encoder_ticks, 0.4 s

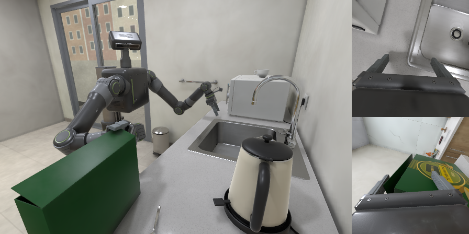R joints -3 58 116 -45 -101 148, 391 -647 1103, 13 -97 21, -28 -24 -93, 110. L joints 42 12 96 11 -109 11, 647 234 972, 45 0 -89, 0 -100 0, 110. Torso joints 704. Camera 712 -1007 1342, -28 90 -32, 95 30 -1
2018,2706,3363,1532,899,3736,110,2521,2189,3141,2179,805,2173,110,704

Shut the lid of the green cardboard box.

2008,2677,3347,1505,917,3780,110,2521,2190,3141,2179,805,2173,110,704
